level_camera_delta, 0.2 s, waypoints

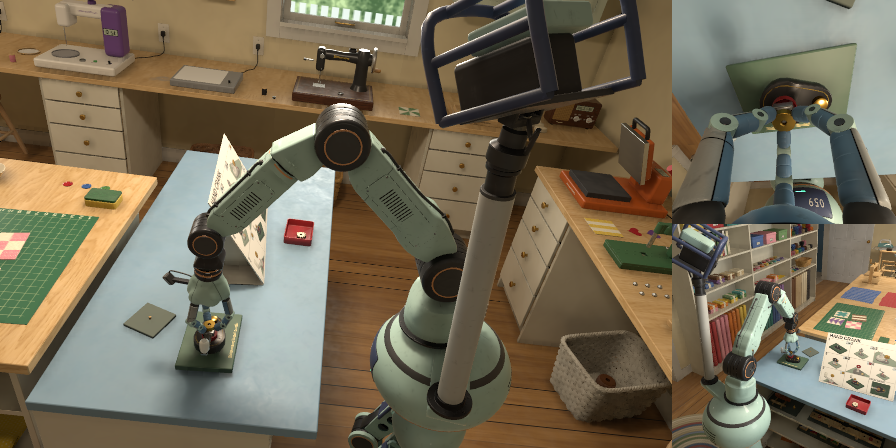R -188 876 858, 0 100 -1, 61 1 79, 22, tips 0 -19 146, 16 10 146, -17 10 146. Base. Camera 958, 7 55 83, 99 -12 0

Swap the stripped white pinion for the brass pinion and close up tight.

R500499500501556500485t500511495i483493491m515490492 B500500500
